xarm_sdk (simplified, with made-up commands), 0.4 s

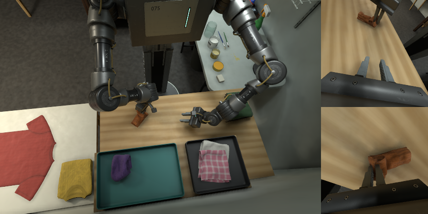R 340 -161 822, 11 -11 -99, 70 -70 16, 8. L 440 67 883, -33 -61 -72, -88 47 0, 30. Base. Camera 734 -165 1831, -37 11 -92, 16 99 5
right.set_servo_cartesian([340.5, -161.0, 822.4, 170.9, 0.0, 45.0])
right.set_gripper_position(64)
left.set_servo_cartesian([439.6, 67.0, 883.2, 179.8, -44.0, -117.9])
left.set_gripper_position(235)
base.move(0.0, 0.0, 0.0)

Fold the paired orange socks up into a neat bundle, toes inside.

right.set_servo_cartesian([342.1, -161.9, 827.0, 176.3, 0.2, 45.0])
right.set_gripper_position(36)
left.set_servo_cartesian([440.4, 66.7, 883.1, 179.7, -44.0, -117.8])
base.move(0.2, 0.0, 0.0)
